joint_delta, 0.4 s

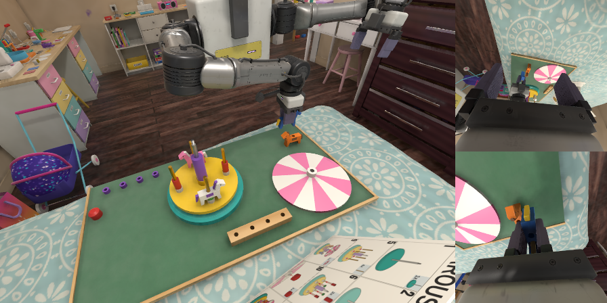R joints 93 12 -103 107 90 -77 14, 414 38 111, 0 0 -100, -99 16 0, 19. L joints 87 70 -66 118 108 -98 -36, 419 321 291, 1 -24 -97, 100 4 0, 94. Torso joints 167. Base. Camera 926 -345 542, -70 20 -68, 36 93 -9

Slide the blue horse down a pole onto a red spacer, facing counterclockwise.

R561520542406583450522490 L503499500499502498500500 T498 B500500500
